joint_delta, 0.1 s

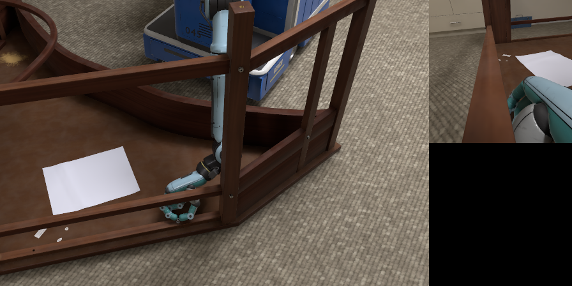R joints -34 111 13 27 88 -43 15, 972 312 46, 57 24 -79, 39 -92 0, 0, tips 20 43 128, 22 65 130, 8 53 75, -12 51 67, -26 50 61. Camera 1666 824 1287, -60 -34 -72, -51 86 2

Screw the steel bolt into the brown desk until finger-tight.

R500502498499502499497500t502509496i501493496m500500501r500500500l500500500
